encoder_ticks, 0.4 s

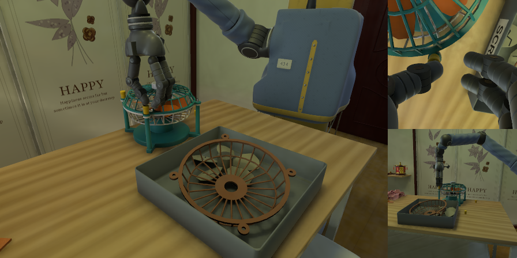R joints 133 29 -130 90 -69 39 52, 835 -220 176, 0 8 -100, -7 99 8, 23, tips 0 -23 175, 15 23 178, -15 22 178. Torso joints 460. Base. Camera 1295 236 384, -75 -51 -43, -56 83 -1
3558,2375,569,3074,1262,2491,2640,23,0,-23,175,15,23,178,-15,22,178,460,0,0,2048

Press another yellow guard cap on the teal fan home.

3547,2379,570,3074,1268,2489,2642,26,0,-26,177,15,23,177,-15,23,178,459,0,0,2048
